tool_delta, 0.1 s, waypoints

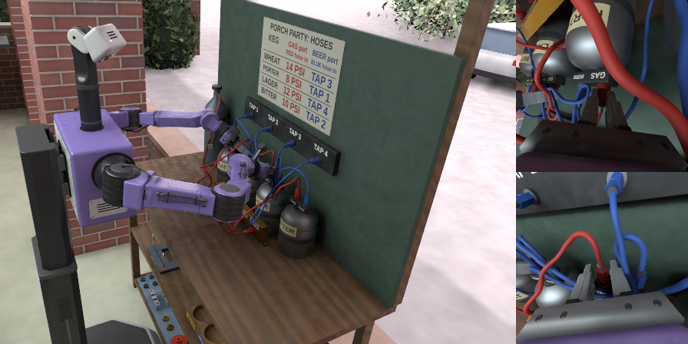R 112 742 1490, 60 35 72, 77 0 -64, 30. L 15 746 1649, 82 55 -17, 20 0 98, 17. Base. Camera 984, 4 45 89, 100 -8 0

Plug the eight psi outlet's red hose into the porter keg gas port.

R493503503499498502501 L497500500501502500483 B500500500
